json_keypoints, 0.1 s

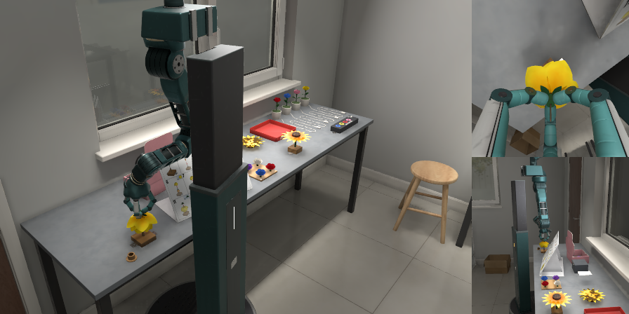R 154 127 120, -1 0 -100, -100 -2 1, 8, tips 0 -12 135, 12 7 135, -10 6 136. Base. Camera -724 1050 996, 41 -79 -46, -89 -46 0
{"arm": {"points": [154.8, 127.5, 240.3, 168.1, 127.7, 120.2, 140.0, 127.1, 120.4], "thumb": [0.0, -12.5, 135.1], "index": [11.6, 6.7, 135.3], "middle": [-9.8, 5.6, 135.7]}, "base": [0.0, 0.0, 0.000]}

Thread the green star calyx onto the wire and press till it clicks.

{"arm": {"points": [154.1, 127.1, 230.6, 163.6, 128.0, 110.5, 143.6, 127.6, 110.6], "thumb": [0.0, -0.1, 126.6], "index": [-6.4, -5.3, 118.3], "middle": [8.2, -5.4, 118.7]}}
